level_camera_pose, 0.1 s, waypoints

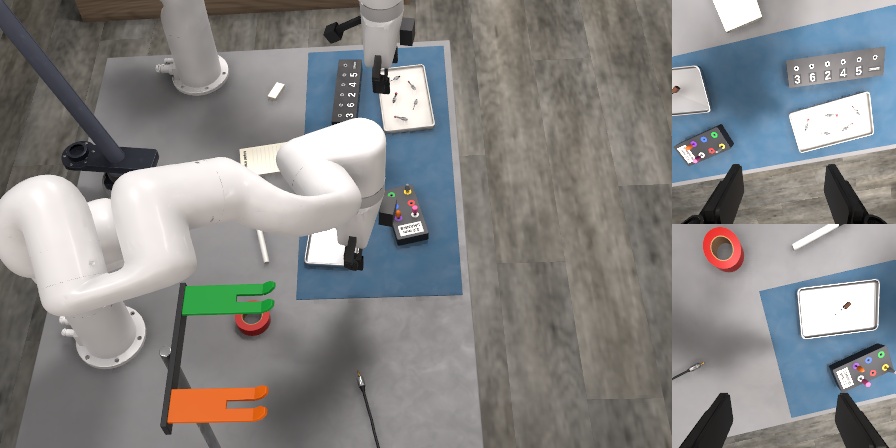R -63 1208 839, -6 100 6, 24 -5 97, 89. L -9 1181 1199, 0 100 0, 22 0 98, 73. Camera 1376, -7 81 58, 100 9 0
R484802460494600506524495597089 L498795550500600500522500598073

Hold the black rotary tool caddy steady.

R489805462484597520540487591083 L499798542501600500529500596058
